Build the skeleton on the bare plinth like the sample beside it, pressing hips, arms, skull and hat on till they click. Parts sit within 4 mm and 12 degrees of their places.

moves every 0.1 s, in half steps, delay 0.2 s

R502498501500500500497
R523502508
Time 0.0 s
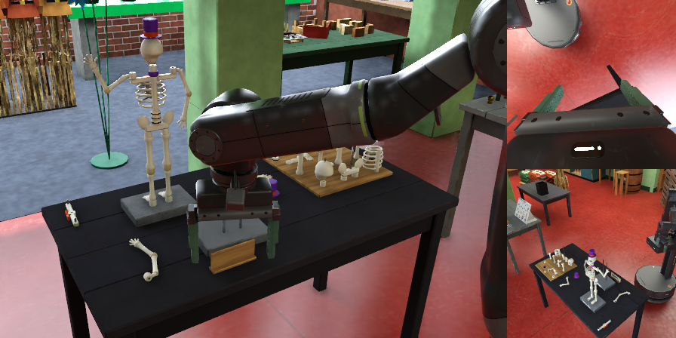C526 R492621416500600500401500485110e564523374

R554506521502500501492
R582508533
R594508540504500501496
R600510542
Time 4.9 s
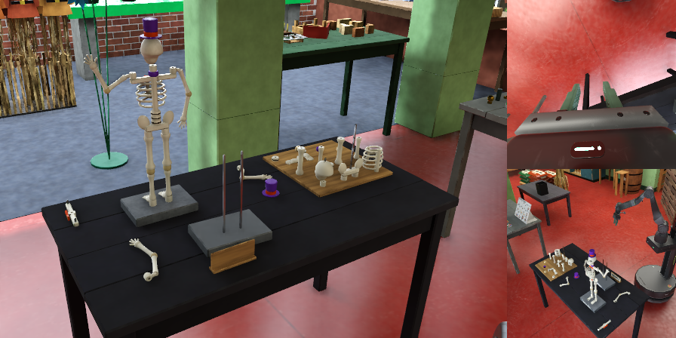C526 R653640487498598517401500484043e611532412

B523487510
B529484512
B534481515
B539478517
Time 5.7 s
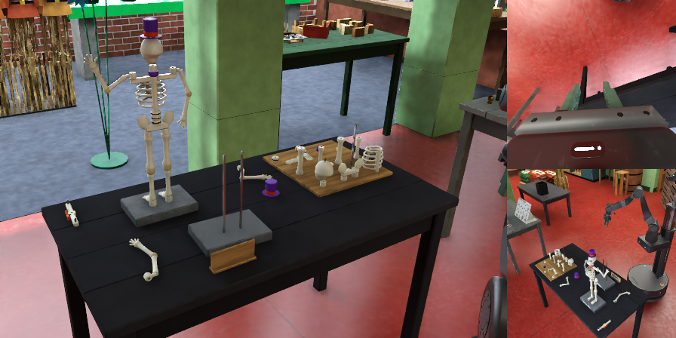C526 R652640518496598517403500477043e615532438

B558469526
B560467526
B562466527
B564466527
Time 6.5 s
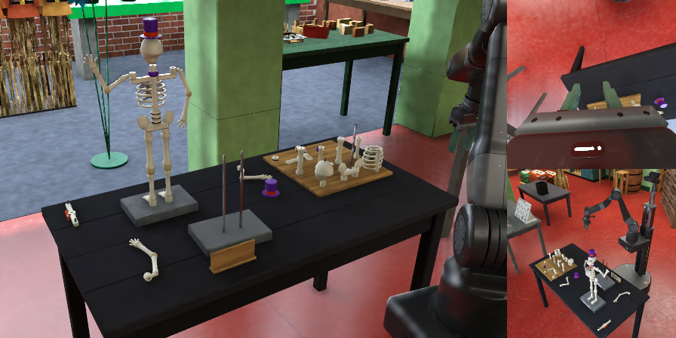C526 R642641582494599516408500462043e618532496

B563466527
B561467526
B559468526
B556469525
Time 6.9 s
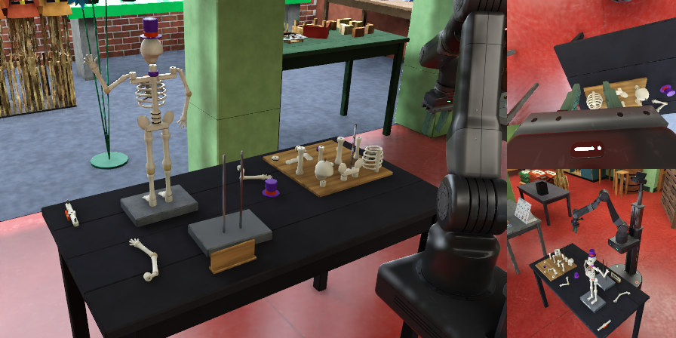C526 R633641615492599515411500454043e616532527

B553471523
B549473521
B546476519
B541478518
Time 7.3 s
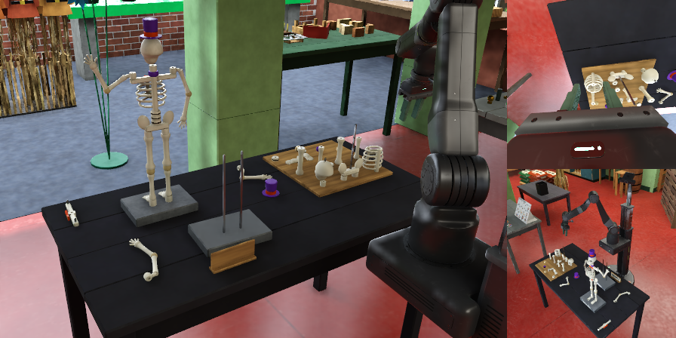C526 R622641642491599515415500448043e612532554

B536480516
B530483514
B525486511
B520489508
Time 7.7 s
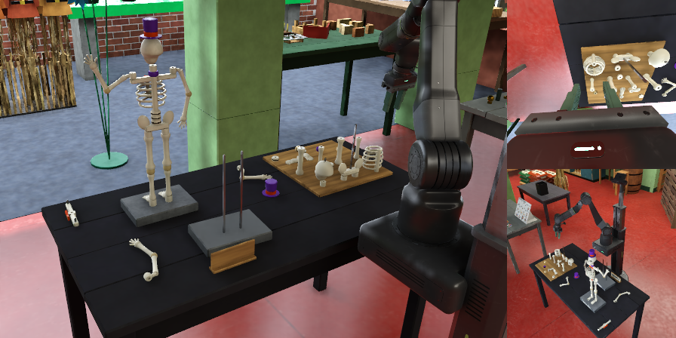C526 R613641661491599514417500444043e607532574

B514492506
B508495504
hold
hold
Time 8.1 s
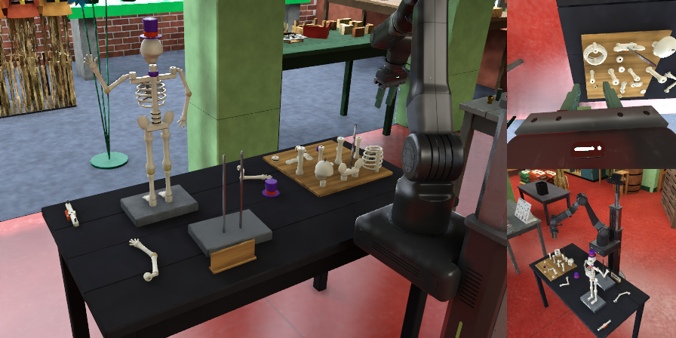C526 R609641670490599514419500442043e605532584

hold
hold
R478488474
R456476448
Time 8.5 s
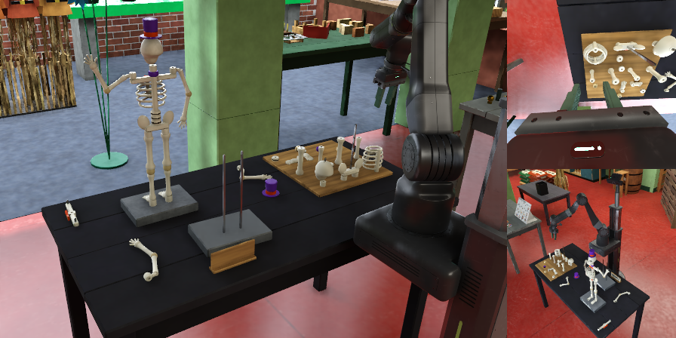C526 R609640670490598514419500442043e605532585

R439466431
R434466428500502500500
R434466428
R439468431
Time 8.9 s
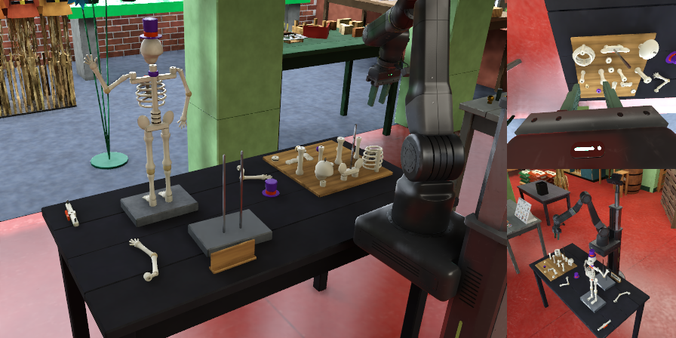C526 R599636660490598514419501442043e602528576

R452474444
R466482458499502501500
R481492477
R493496493
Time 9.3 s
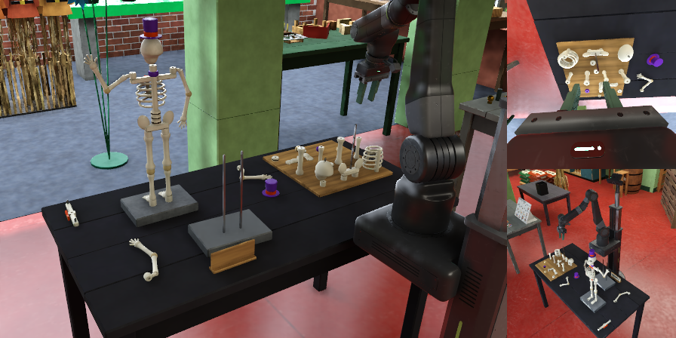C526 R588630647491598515418501443043e600523561

hold
hold
hold
hold
